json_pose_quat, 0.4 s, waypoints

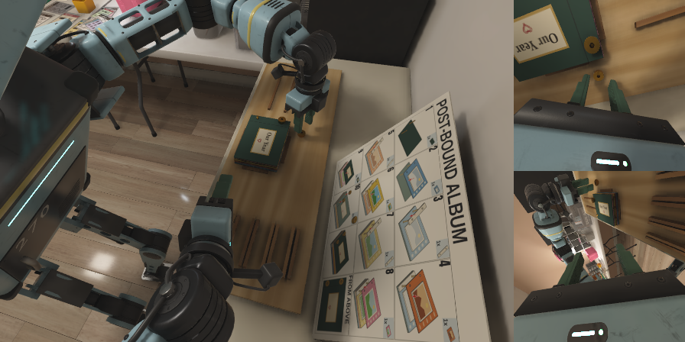R 472 41 1020, -13 90 -41, -1 -41 -91, 60. L 576 380 879, -1 0 -100, 54 84 0, 35. Camera 589 -180 1436, -15 56 -81, 98 21 -4
{"right": {"position": [0.472, 0.041, 1.020], "rotation": [0.540, -0.839, -0.033, 0.058], "gripper": 0.060}, "left": {"position": [0.576, 0.380, 0.879], "rotation": [0.004, -0.281, -0.960, 0.001], "gripper": 0.035}}

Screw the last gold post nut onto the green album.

{"right": {"position": [0.471, 0.041, 1.020]}, "left": {"position": [0.575, 0.378, 0.849], "rotation": [0.008, -0.285, -0.958, -0.002]}}
